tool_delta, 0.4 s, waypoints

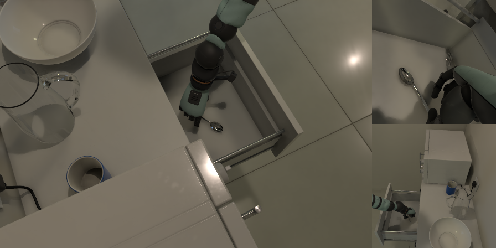R 38 975 416, -3 98 20, -31 19 -93, 9, tips 16 30 108, 22 63 109, 5 43 74, -11 41 66, -27 37 59. Base. Camera 1007, 0 93 36, 100 0 0

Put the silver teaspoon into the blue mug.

R498501502496508532501t500500500i500501500m500500501r500500500l500500500 B500500500
